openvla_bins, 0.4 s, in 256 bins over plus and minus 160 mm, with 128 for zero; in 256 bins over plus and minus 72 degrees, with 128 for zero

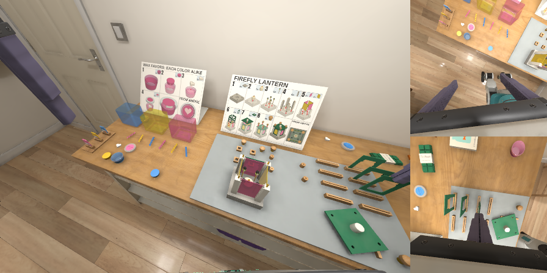R 600 128 421, 0 70 72, -35 67 -65, 1. L -300 -25 216, 0 70 71, 98 -16 16, 128. Base. Camera 540, 0 -70 -72

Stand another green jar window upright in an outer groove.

52 100 111 127 145 144 0 128 128 128 128 128 128 255 128 128 128
